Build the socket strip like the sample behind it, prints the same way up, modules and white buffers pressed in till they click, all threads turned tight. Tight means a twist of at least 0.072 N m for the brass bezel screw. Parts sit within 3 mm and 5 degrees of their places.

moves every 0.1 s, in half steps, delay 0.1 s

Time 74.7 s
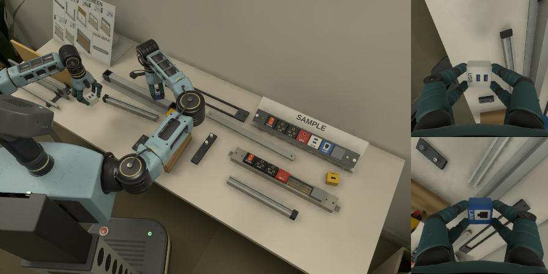C557 R439756474500600500480500598037t519475630i519528631m481527631r481474630e479705409 L369756469500600500570500572037t519526630i519473631m481473631r481526630e305703426

hold
hold
B500498498
B502492492
B504483483
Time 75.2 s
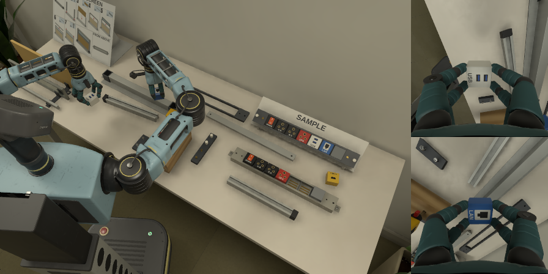C557 R439756474500600500480500598037t519475630i519528631m481527631r481474630e480705409 L369756469500600500570500572037t519526630i519473631m481473631r481526630e305703426

B506474474
R508502498 B507465465
L505498498 B509457457
B510449450
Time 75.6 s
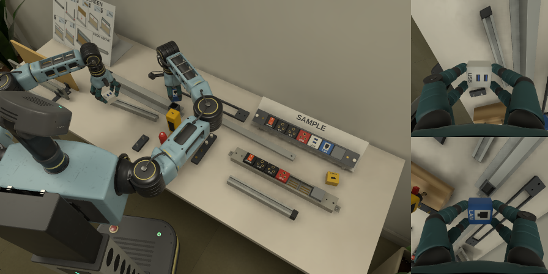C557 R462756471500600500489500599037t519475630i519528631m481527631r481474630e494705403 L392757471500600500576500565037t519526630i519473631m481473631r481526630e322703432

B511443444
B511438439
B512435435
B512432432
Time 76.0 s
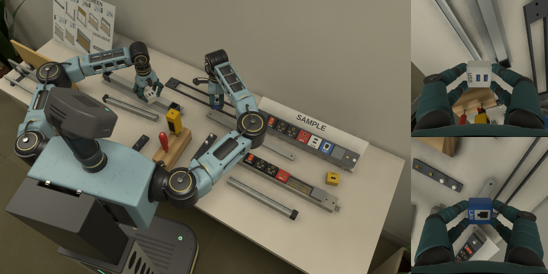C557 R501756460500600500503500600037t519475630i519528631m481527631r481474630e526705387 L431757471500600500584500554037t519526630i519473631m481473631r481526630e360703443

B512429429
Rt500532485i500449466 B512428429
B512429430
L497498496 B512432432
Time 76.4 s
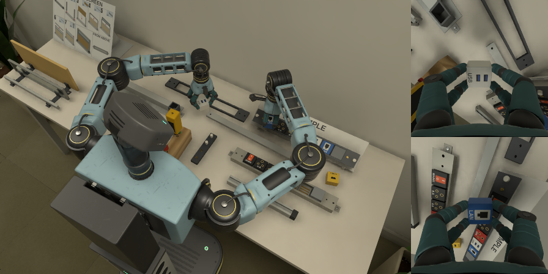C557 R559757432500600500525500597037t519475630i519528631m481527631r481474630e562705359 L493757458500600500594500534037t519526630i519473631m481473631r481526630e411703447

B512435435
B511440439
B510445445
B509451451
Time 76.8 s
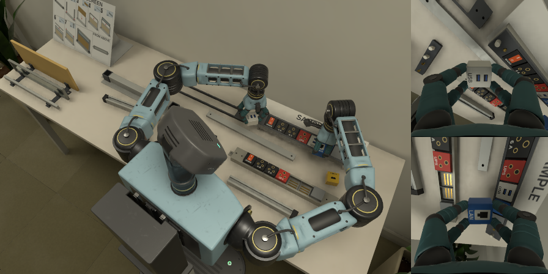C557 R600757400500600500543500590037t519475630i519528630m481527631r481474630e591705327 L540757437500600500599500516036t519526630i519473631m481473631r481526630e458703442

B508459459
B507467467
B506476476
B504484484
